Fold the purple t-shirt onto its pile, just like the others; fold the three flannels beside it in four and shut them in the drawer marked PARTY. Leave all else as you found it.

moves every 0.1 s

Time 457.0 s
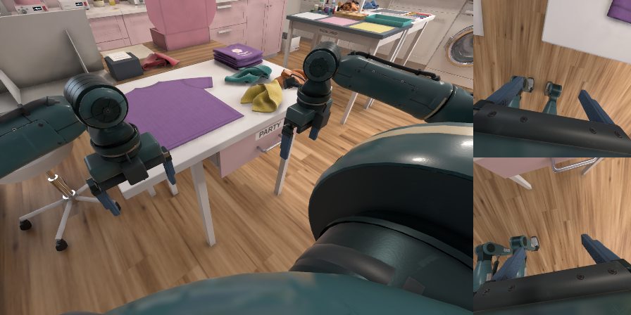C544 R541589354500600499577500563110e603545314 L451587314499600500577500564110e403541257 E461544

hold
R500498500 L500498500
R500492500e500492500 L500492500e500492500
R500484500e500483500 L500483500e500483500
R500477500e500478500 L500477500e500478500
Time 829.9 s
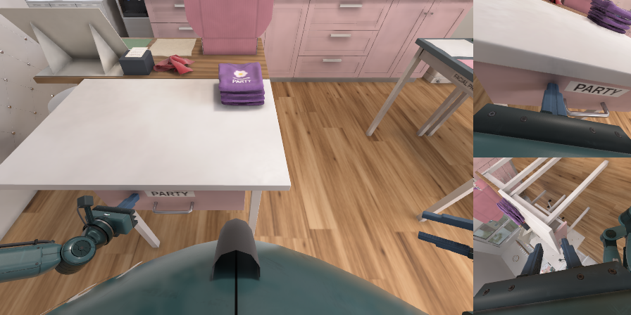C549 R599605296430544557500579438037e628536206 L421636334516540590599494485000e371559255 E500549

hold
hold
L500499504
L499499506
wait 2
L498497493
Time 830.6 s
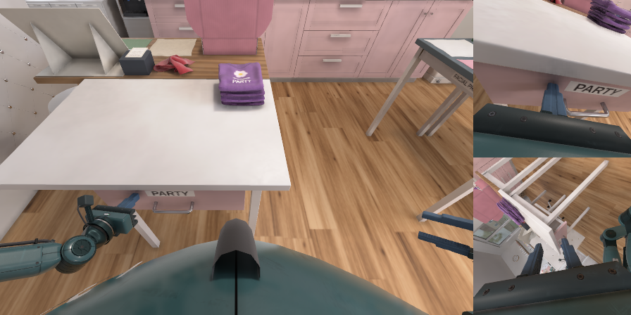C549 R599605296430544557500579438037e628536206 L421636334516540590599494485000e371559255 E500549

L497496479500500500523
L497496462498502499500
L495494455498503499540
L492492453497503499540
L491492455497503498540
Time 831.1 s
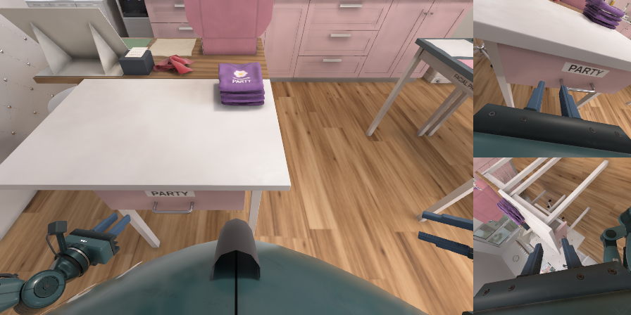C549 R599605296430544557500579438037e628536206 L419633315519543588598493482030e367550245 E500549

L491492461497503498540
L493494469
L496496483499501499500
L499499495
hold
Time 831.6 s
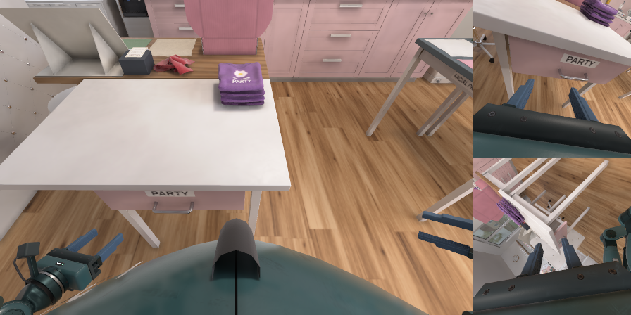C549 R599605296430544557500579438037e628536206 L416630302523545586597490479070e365542239 E500549

hold
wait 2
L499500500
hold
L499500500
hold
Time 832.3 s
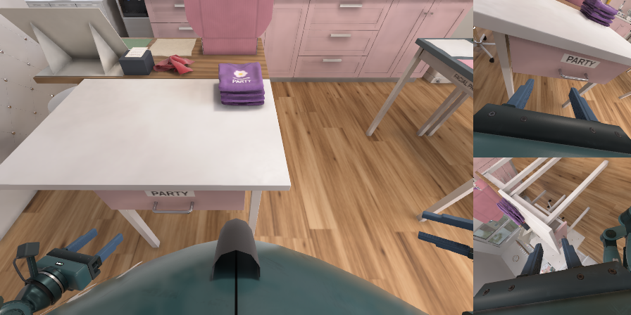C549 R599605296430544557500579438037e628536206 L415630302523545586597490480070e365542239 E500549

hold
hold
hold
hold
hold
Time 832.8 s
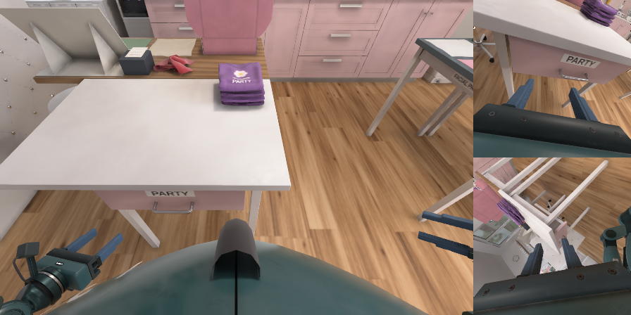C549 R599605296430544557500579438037e628536206 L415630302523545586597490480070e365542239 E500549

done
